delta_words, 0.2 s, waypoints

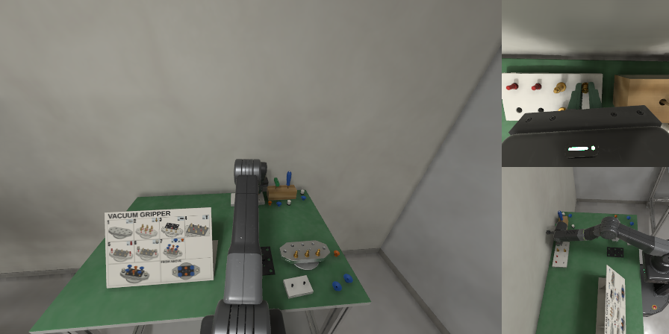R 49 707 916, -5 97 25, 98 0 18, 10. Base. Camera 1601, 0 49 87, 100 0 0

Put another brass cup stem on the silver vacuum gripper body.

R up 10 near 1 tipaway 0 close 10 B500500500
